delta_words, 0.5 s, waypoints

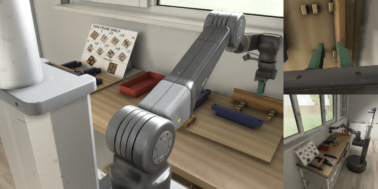R 527 491 1016, 5 100 7, 61 -9 79, 26. Base. Camera 609, 0 44 90, 100 0 0

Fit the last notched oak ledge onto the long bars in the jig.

R right 15 down 33 away 17 B500500500
